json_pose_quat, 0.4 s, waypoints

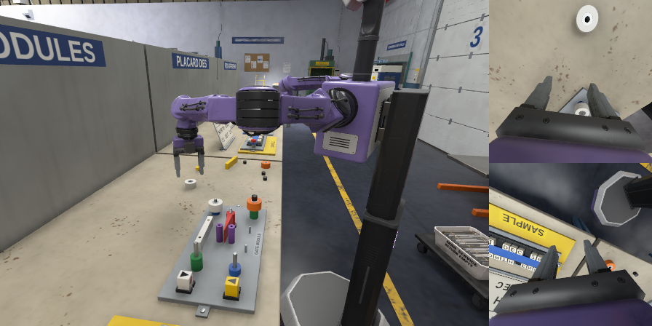R 459 -240 1032, 0 0 -100, -90 43 0, 50. L 449 455 977, -1 1 -100, -56 -83 -1, 68. Base. Camera -170 977 1307, 56 -75 -35, -80 -60 2
{"right": {"position": [0.459, -0.240, 1.032], "rotation": [0.000, 0.532, -0.847, 0.000], "gripper": 0.050}, "left": {"position": [0.449, 0.455, 0.977], "rotation": [0.005, -0.956, 0.292, 0.006], "gripper": 0.068}, "base": [0.000, 0.000, 0.000]}

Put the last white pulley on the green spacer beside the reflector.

{"left": {"position": [0.532, 0.385, 0.952], "rotation": [0.001, -0.962, 0.275, -0.001]}}
